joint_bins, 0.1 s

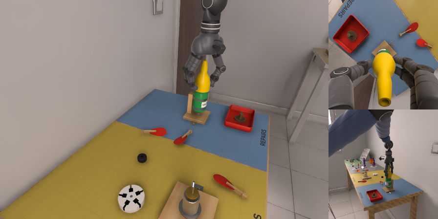R joints 132 42 -122 118 -74 25 121, 664 -239 153, 1 0 -100, 76 65 0, 52, tips 0 -38 176, 15 36 178, -15 36 178. Torso joints 505. Base. Camera 535 401 436, 34 -77 -54, -91 -41 1

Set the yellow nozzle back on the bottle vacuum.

128 128 128 128 128 128 128 92 128 127 128 128 129 128 128 129 128 128 128 128 128
